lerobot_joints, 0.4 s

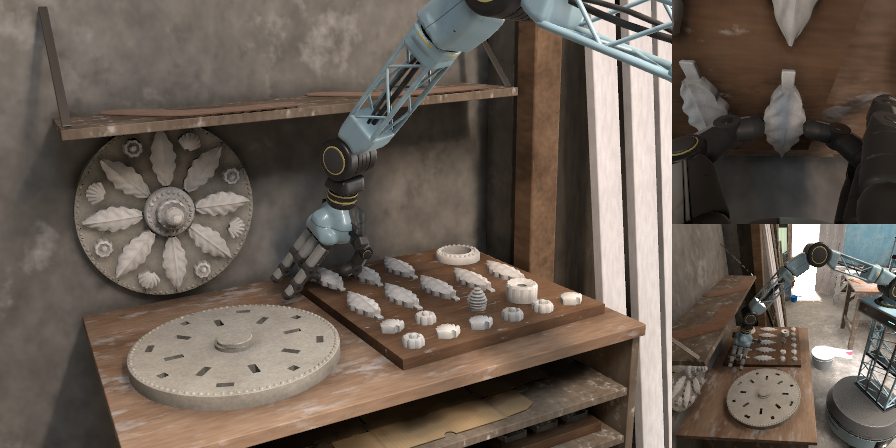R joints 18 64 8 71 -14 28 -69, 943 -212 40, 29 -8 -95, 41 91 5, 41, tips 0 -33 158, 30 107 171, 0 31 161, -30 107 171. Torso joints 627. Base. Camera 36 867 541, 61 -75 -27, -78 -62 -5
{"j1.pos": 17.7, "j2.pos": 64.2, "j3.pos": 7.7, "j4.pos": 70.8, "j5.pos": -14.4, "j6.pos": 28.5, "j7.pos": -69.2, "grip.pos": 27, "thumb_x.pos": 0.0, "thumb_y.pos": -33.3, "thumb_z.pos": 158.3, "index_x.pos": 30.3, "index_y.pos": 106.6, "index_z.pos": 171.1, "middle_x.pos": 0.0, "middle_y.pos": 31.4, "middle_z.pos": 160.6, "ring_x.pos": -30.3, "ring_y.pos": 106.6, "ring_z.pos": 171.1, "t1.pos": 627.4, "forward.pos": 0.0, "left.pos": 0.0, "turn_left.pos": 0.0}

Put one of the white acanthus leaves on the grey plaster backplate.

{"j1.pos": 17.9, "j2.pos": 63.0, "j3.pos": 8.0, "j4.pos": 71.2, "j5.pos": -14.3, "j6.pos": 29.3, "j7.pos": -69.3, "grip.pos": 18, "thumb_x.pos": 0.0, "thumb_y.pos": -24.8, "thumb_z.pos": 155.5, "index_x.pos": 30.3, "index_y.pos": 108.5, "index_z.pos": 169.5, "middle_x.pos": 0.0, "middle_y.pos": 19.4, "middle_z.pos": 155.7, "ring_x.pos": -30.3, "ring_y.pos": 108.5, "ring_z.pos": 169.5, "t1.pos": 627.5, "forward.pos": 0.1, "left.pos": 0.0, "turn_left.pos": 0.0}
